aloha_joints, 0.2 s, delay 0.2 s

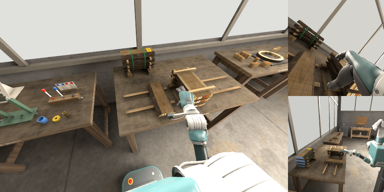R joints -21 11 23 134 7 -38 11, 450 -341 162, 64 -21 -74, 71 -21 67, 85, tips 15 -3 124, 24 97 125, 7 97 125, -10 40 66, -22 39 60. Torso joints 729. Base. Head -15 50. Camera 126 -23 646, 62 -17 -77, -26 -97 0
[-0.370, 0.185, 0.402, 2.340, 0.122, -0.670, 0.187, 0.89, 0.015, -0.003, 0.124, 0.024, 0.097, 0.125, 0.007, 0.097, 0.125, -0.010, 0.040, 0.066, -0.022, 0.039, 0.060, 0.729, 0.000, 0.000, 0.000, -0.263, 0.872]

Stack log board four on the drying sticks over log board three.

[-0.635, 0.104, 0.333, 2.247, 0.113, 0.002, 0.163, 0.89, 0.015, -0.003, 0.124, 0.024, 0.096, 0.125, 0.007, 0.097, 0.125, -0.010, 0.040, 0.066, -0.021, 0.039, 0.060, 0.729, 0.000, 0.000, 0.000, -0.261, 0.872]
